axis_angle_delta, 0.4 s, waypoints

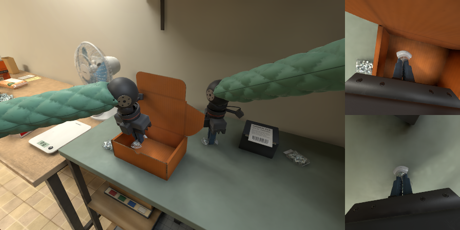R 849 2 13, 0 0 -100, -81 -59 0, 4. L 680 225 49, 24 -1 -97, 0 -100 1, 4. Base. Camera 307 -101 452, 76 39 -52, 47 -88 3

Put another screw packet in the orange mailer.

right position: -0.1 0.0 -0.1; rotation: 0.80 0.59 -0.06 0.1; gripper: 0.0
left position: 0.1 0.0 -2.7; rotation: -0.06 -0.98 0.21 0.3; gripper: 0.0
base: 0.0 0.0 0.0
